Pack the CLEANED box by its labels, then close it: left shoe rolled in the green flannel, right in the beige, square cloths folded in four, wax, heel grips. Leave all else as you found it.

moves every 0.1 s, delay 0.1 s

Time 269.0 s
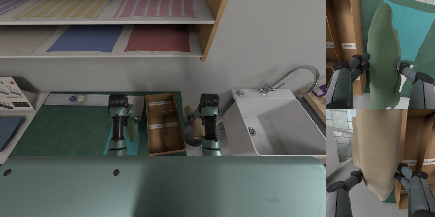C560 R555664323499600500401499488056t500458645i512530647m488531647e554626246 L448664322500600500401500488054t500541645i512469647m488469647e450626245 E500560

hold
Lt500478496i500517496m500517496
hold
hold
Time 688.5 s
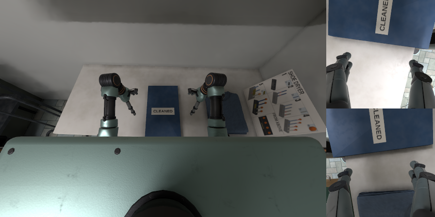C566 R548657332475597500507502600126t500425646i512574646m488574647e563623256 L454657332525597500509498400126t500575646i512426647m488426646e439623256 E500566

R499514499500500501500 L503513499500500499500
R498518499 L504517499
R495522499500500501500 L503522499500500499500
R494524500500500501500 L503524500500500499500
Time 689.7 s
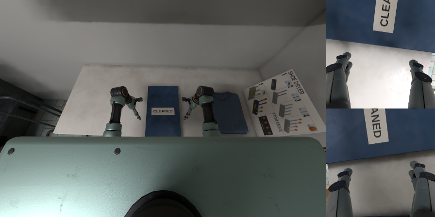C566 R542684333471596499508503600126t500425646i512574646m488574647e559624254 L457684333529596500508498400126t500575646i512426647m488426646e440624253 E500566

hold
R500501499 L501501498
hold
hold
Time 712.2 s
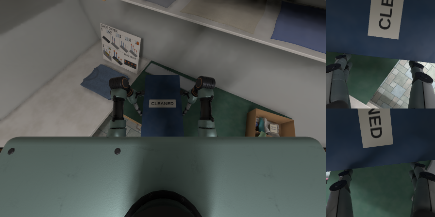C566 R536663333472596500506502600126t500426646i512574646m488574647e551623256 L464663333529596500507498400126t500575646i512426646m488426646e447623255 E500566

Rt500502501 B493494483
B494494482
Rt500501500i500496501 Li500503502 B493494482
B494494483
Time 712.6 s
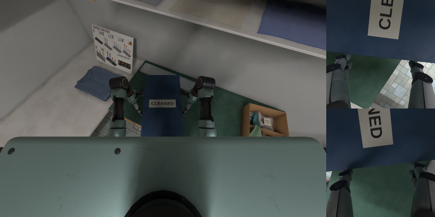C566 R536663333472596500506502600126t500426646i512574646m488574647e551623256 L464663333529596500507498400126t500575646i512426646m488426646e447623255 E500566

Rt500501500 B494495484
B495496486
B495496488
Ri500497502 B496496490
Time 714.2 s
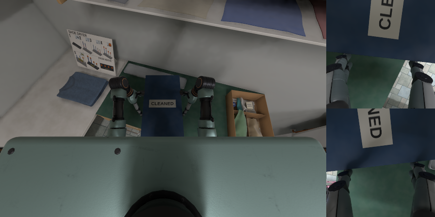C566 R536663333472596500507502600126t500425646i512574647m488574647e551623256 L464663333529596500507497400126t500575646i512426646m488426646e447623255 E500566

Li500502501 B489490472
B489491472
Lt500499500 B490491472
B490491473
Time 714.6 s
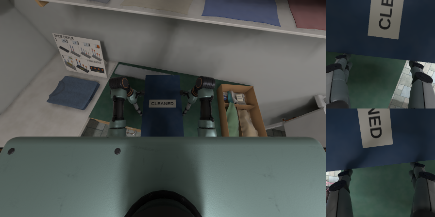C566 R536663333472596500506502600126t500426646i512574647m488574647e550623256 L463663333529596500507497400126t500575646i512426646m488426646e446623255 E500566

B490491475
Lt500498501 B491493478
Rt500501500 Li500502501 B493494481
Ri500497500 B495495485
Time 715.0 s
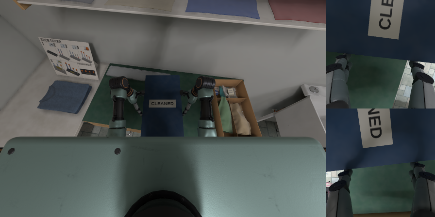C566 R536663333472596500507502600126t500426646i512574647m488574647e551623256 L463663333529596500507498400126t500575645i512426646m488426646e447623255 E500566

B496496489
Lt500497501 B497498493
Rt500502501
Ri500498501
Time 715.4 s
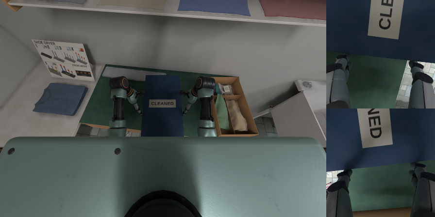C566 R536663333472596500507502600126t500425645i512574646m488574647e551623255 L464663333529596500507498400126t500575646i512426647m488426646e447623255 E500566

hold
Rt500502501i500497502
Rt500502501i500497502
hold
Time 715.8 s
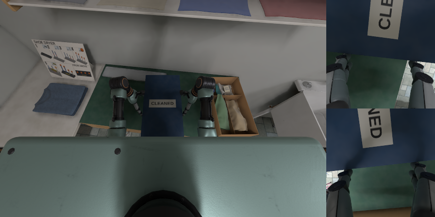C566 R536663333472596500507502600126t500426646i512574646m488574647e552623255 L464663333529596500507498400126t500574646i512426646m488426646e448623255 E500566

Lt500497501
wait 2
R500499499500500500500 L500499499500500500500
B500499500
Rt500501500 Lt500497501 B500498500
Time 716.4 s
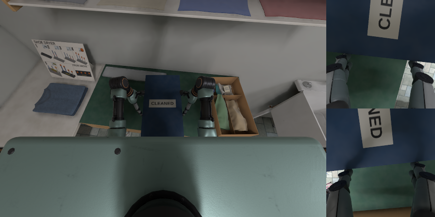C566 R536663333472596500506502600126t500426646i512574647m488574647e552623255 L464663333529596499507498400126t500574646i512426646m488426646e448623255 E500566

Rt500499500 Lt500501500i500502501 B501496500
Rt500498499 Lt500503499 B501494500
Li500501501 B501492500
Ri500501500 B501491500
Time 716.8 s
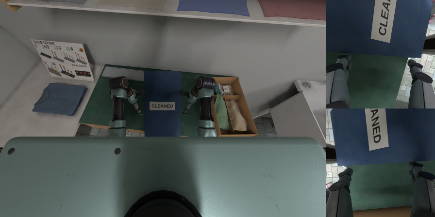C566 R536663333472596500507502600126t500426646i512571648m488574647e552623255 L464663333529596500507497400126t500573646i512427647m488426646e448623255 E500566

B502491500
Ri500502499 Lt500501500i500501500 B502490500
B502489500
Ri500502499 Li500500499 B501489500
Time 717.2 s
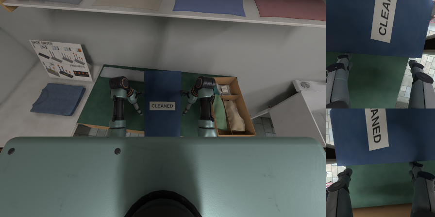C566 R536663333472596500507502600126t500425646i512572648m488574647e551623255 L464663333529596500507497400126t500575646i512427648m488426646e448623255 E500566

Ri500502499 B501490500
Ri500502499 Li500499500 B502490500
Li500499500 B502491500
B501492500
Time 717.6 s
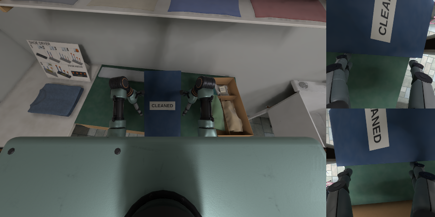C566 R536663333472596500507502600126t500425646i512573647m488574647e551623255 L464663333529596500507497400126t500575646i512426647m488426646e447623255 E500566

B501493500
B501494500
Ri500501499 Li500501500 B501495500
hold
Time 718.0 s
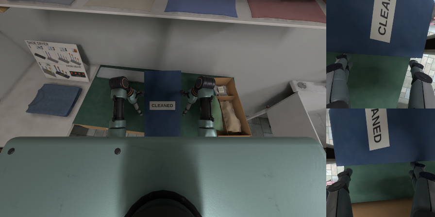C566 R536663333472596500507502600126t500425646i512574647m488574647e551623255 L464663333529596500507497400126t500575646i512425646m488426646e448623255 E500566

hold
B500499500
Ri500501500 B500497500
B501495500
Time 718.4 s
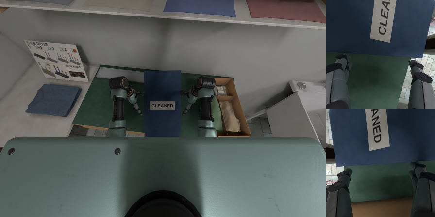C566 R536663333472596500507502600126t500425646i512574646m488574647e552623255 L464663333529596500507497400126t500575646i512426646m488426646e448623255 E500566

B501494500
B501493500
Li500501501 B501492500
B502491500
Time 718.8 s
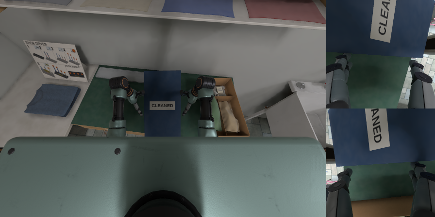C566 R536663333472596500507502600126t500425646i512575646m488574647e551623255 L464663333529596500507497400126t500575646i512426646m488426646e448623255 E500566

Ri500500501 B502490500
B502489500
B501489500
B502489500
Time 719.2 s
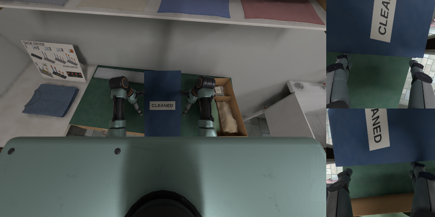C566 R536663333472596500507502600126t500425646i512575647m488574647e552623255 L464663333529596500507497400126t500575646i512426647m488426646e448623255 E500566

Li500501500 B502490500
B502491500
Ri500500499 B501492500
B501493500
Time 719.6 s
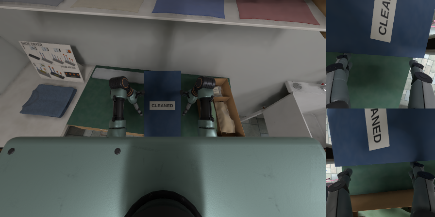C566 R536663333472596500507502600126t500425646i512574647m488574647e551623255 L463663333529596500507497400126t500575646i512426647m488426646e447623255 E500566

B501494500
B500496500
hold
Ri500502499 B500499500
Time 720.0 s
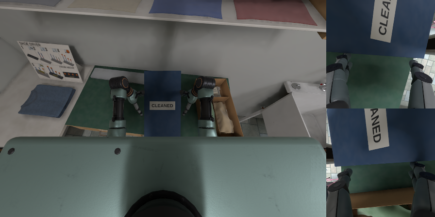C566 R536663333472596500507502600126t500425646i512573647m488574647e551623255 L464663333529596500507497400126t500575646i512426647m488426646e447623255 E500566

B501498500
B501497500
B501496500
B501494500
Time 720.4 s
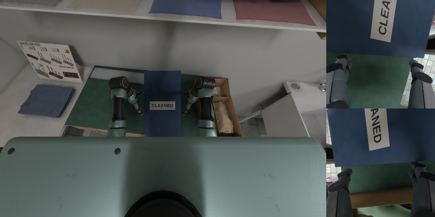C566 R536663333472596500507502600126t500425646i512575646m488574647e552623255 L464663333529596500507497400126t500575646i512426647m488426646e448623255 E500566

B501492500
B501491500
Ri500500501 B501491500
B502490500
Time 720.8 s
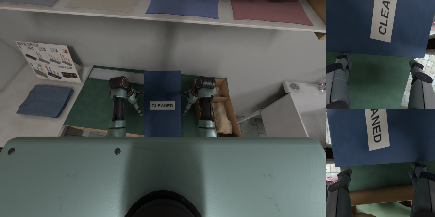C566 R536663333472596500507502600126t500425646i512575646m488574647e552623255 L464663333529596500507497400126t500575646i512426647m488426646e448623255 E500566

Li500500499 B502489500
B502489500
B501490500
Li500500501 B501490500
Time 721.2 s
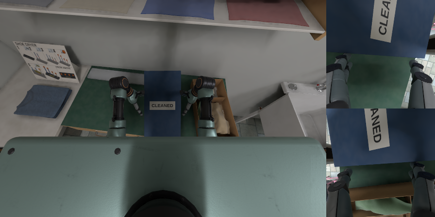C566 R536663333472596500507502600126t500425646i512574647m488574647e552623255 L464663333529596500507497400126t500575646i512426646m488426646e448623255 E500566

Ri500500499 Li500500501 B501491500
B502492500
B501493500
B501494500
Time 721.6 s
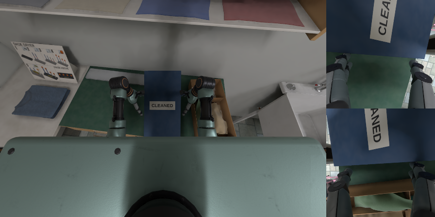C566 R536663333472596500507502600126t500425646i512573647m488574647e551623255 L463663333529596500507497400126t500575646i512425646m488426646e447623255 E500566

hold
Li500501501 B501498500
Ri500501500
Li500502501 B500498500
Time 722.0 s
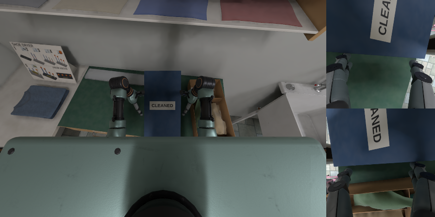C566 R536663333472596500507502600126t500425646i512573646m488574647e551623255 L463663333529596500507497400126t500575646i512425647m488426646e447623255 E500566

Ri500501500 B500497500
B501495500
Li500501500 B501494500
B501492500
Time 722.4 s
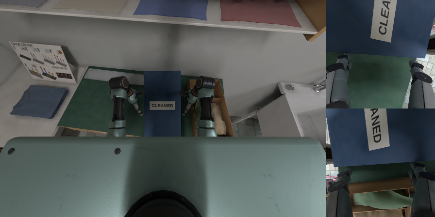C566 R536663333472596500507502600126t500425646i512574647m488574647e552623255 L464663333529596500507497400126t500575646i512426647m488426646e448623255 E500566

B501491500
B502490500
B502490500
B502490500
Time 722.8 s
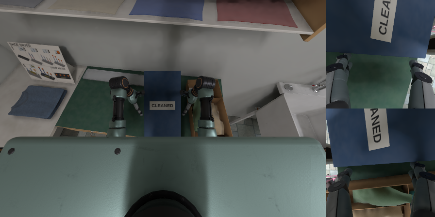C566 R536663333472596500507502600126t500425646i512574647m488574647e552623255 L464663333529596500507497400126t500575646i512427647m488426646e448623255 E500566

Li500500499 B501490500
B501489500
B502490500
B502491500
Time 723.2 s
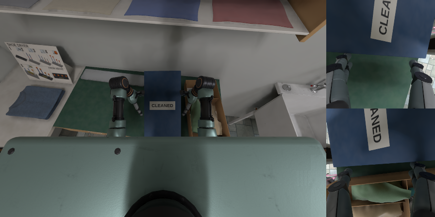C566 R536663333472596500507502600126t500425646i512574647m488574647e552623255 L464663333529596500507497400126t500575646i512427646m488426646e448623255 E500566

B501492500
Li500500501 B501493500
B501495500
Li500500501 B501497500
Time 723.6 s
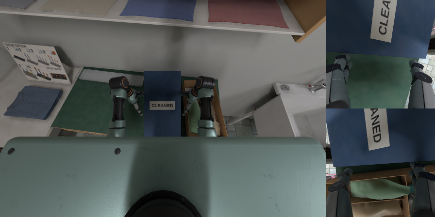C566 R536663333472596500507502600126t500425646i512574647m488574647e551623255 L464663333529596500507497400126t500575646i512426646m488426646e447623255 E500566

B500498500
Ri500499500
B500498500
Li500502501 B501497500
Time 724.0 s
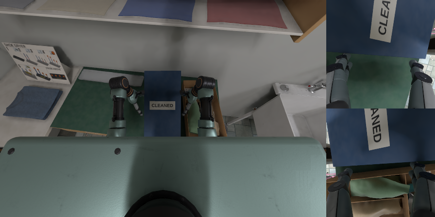C566 R536663333472596500507502600126t500425646i512574647m488574647e552623255 L464663333529596500507497400126t500575646i512425646m488426646e448623255 E500566

B501495500
Ri500501500 B501493500
B501492500
B501491500
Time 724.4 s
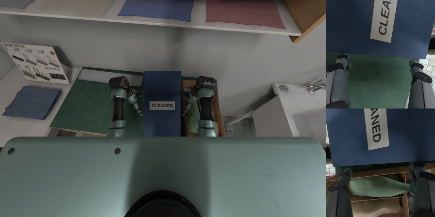C566 R536663333472596500507502600126t500425646i512573647m488574647e552623255 L464663333529596500507497400126t500575646i512426647m488426646e448623255 E500566

B501491500
Li500502500 B502490500
B502489500
B502489500
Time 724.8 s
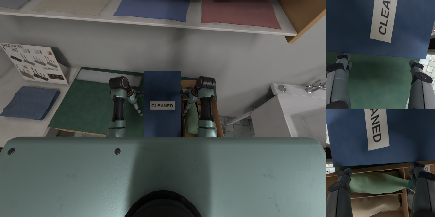C566 R536663333472596500507502600126t500425646i512574647m488574647e552623255 L464663333529596500507497400126t500575646i512426647m488426646e448623255 E500566

B502489500
Ri500501499 B502490500
Li500500499 B501491500
Li500499500 B501493500
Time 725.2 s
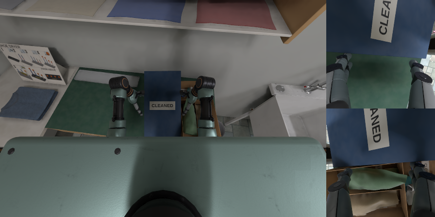C566 R536663333472596500507502600126t500425646i512574647m488574647e551623255 L464663333529596500507497400126t500575646i512427647m488426646e447623255 E500566

B501494500
Li500503502 B501495499
Ri500500501 B500496499
Li500507503
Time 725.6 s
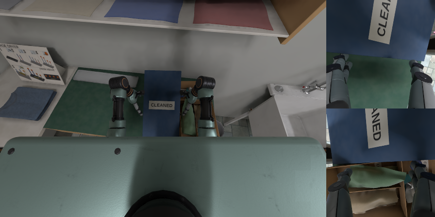C566 R536663333472596500507502600126t500425646i512575646m488574647e552623255 L464663333529596500508498400126t500575646i512421645m488426646e448623255 E500566

Li500509503
Ri500499500 Li500510504 B500498500
Li500511504 B501496500
B501495500
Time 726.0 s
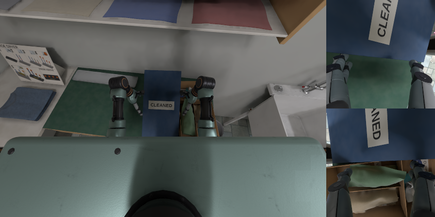C566 R536663333472596500507502600126t500425646i512575647m488574647e552623255 L463663333529596500508498400126t500575646i512422645m488426646e448623255 E500566

Li500511504 B501494500
Li500511504 B501492500
B502491500
Li500510504 B502490500
